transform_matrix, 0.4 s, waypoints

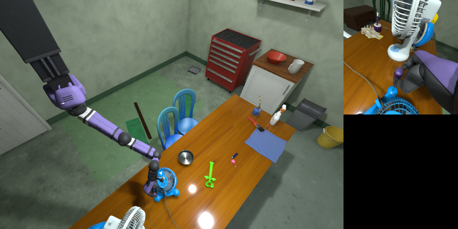R 637 87 968, 37 11 -92, -2 -99 -12, 1, tips 18 31 121, 16 63 122, 7 32 70, -8 28 65, -17 31 56. Base. Camera 967 -40 2238, -48 44 -76, 68 73 0
matrix: 0.929 -0.023 0.369 0.637 -0.067 -0.992 0.107 0.087 0.363 -0.124 -0.923 0.968; gripper: 0.001; thumb: 0.018 0.031 0.121; index: 0.016 0.063 0.122; middle: 0.007 0.032 0.070; ring: -0.008 0.028 0.065; little: -0.017 0.031 0.056
base: 0.000 0.000 0.000

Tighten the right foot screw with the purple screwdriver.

matrix: 0.924 0.122 0.364 0.634 0.073 -0.987 0.144 0.092 0.376 -0.107 -0.920 0.977; gripper: 0.000; thumb: 0.020 0.068 0.101; index: 0.024 0.023 0.103; ring: -0.008 0.029 0.063; little: -0.016 0.031 0.057
